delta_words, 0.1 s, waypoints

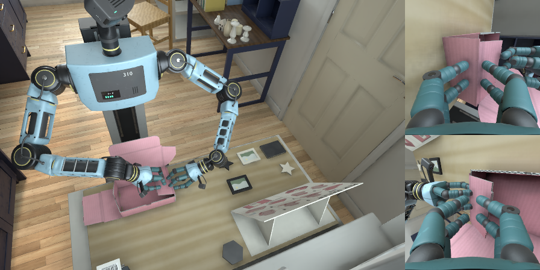R -102 922 504, 61 75 23, -71 66 -27, 12, tips 19 -14 131, 19 14 131, -19 14 131, -19 -14 131. L -50 977 529, -84 44 -31, -41 -90 -15, 20, tips 19 23 131, 19 -14 129, -19 -14 129, -19 23 130. Base. Camera 1051, 6 77 63, 100 -8 0

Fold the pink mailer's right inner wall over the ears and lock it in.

R right 3 down 41 tipnear 1 open 1t500500500i500500500m500501500r500500500 L down 5 near 1 tipaway 1 tipright 1 close 16t500493498i500500500m500499500r500491498 B500500500
